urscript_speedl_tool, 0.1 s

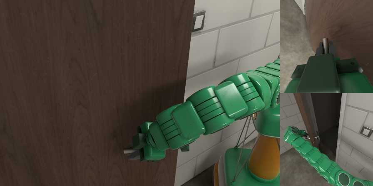R -22 571 537, -51 78 36, -10 -47 87, 20. Camera 1576, 0 56 83, 100 0 0

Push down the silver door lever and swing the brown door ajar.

speedl(in_tool([0.006, -0.035, -0.014, 0.01, -0.04, 0.02]), a=5)
rq_move(255)
